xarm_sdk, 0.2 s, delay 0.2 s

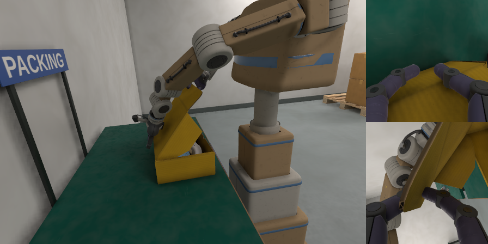R 327 -34 299, 54 82 -19, -33 0 -94, 0, tips 0 -15 146, 0 0 144. L 526 -12 98, 29 -48 -83, -18 -88 44, 18, tips 0 17 146, 0 -17 147. Base. Camera 465 801 475, -11 -93 -35, -99 14 -8
right.set_servo_cartesian([326.9, -34.4, 299.2, -101.5, 15.9, -36.9])
right.set_gripper_position(0)
right.move_thumb(0.0, -14.5, 145.8)
right.move_index(0.0, 0.5, 144.2)
left.set_servo_cartesian([525.6, -12.3, 97.9, 151.8, -19.9, -1.1])
left.set_gripper_position(120)
left.move_thumb(0.0, 17.2, 146.1)
left.move_index(0.0, -17.1, 146.7)
base.move(0.0, 0.0, 0.0)

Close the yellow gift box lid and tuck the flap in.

right.set_servo_cartesian([316.1, -35.6, 263.5, -84.4, -7.5, -36.5])
right.move_thumb(0.0, 0.8, 139.2)
right.move_index(0.0, -12.8, 137.1)
left.set_servo_cartesian([525.4, -11.3, 97.9, 151.8, -19.9, -1.0])
left.set_gripper_position(116)
left.move_index(0.0, -17.2, 146.6)
